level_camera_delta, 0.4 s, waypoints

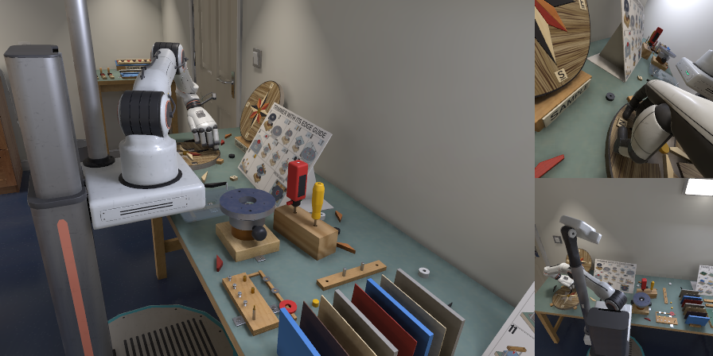R -215 595 1592, 17 99 0, 46 -8 -89, 10, tips 23 43 154, 25 87 157, 9 62 94, -14 59 84, -31 57 76. Base. Camera 1434, 2 41 91, 100 -4 0

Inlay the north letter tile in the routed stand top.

R500493500500500500510t501492501i499506499m500500510r500497506l500499506 B500500500
